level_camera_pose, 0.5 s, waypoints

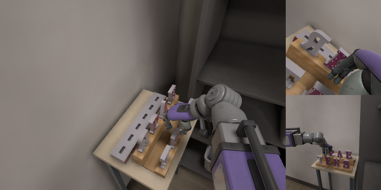R 79 539 344, 0 100 0, -87 0 50, 30, tips 15 25 122, 23 70 123, 6 70 123, -9 32 78, -18 32 70. Base. Camera 673, -5 71 70, 100 7 0
R520635336500600500413500550030t500500500i500500500m500500500r500500500l500500500 B500500500

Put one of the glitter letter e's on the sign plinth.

R520638336500600500413500550020t500506500i500493500m500494500r499500500l501500500
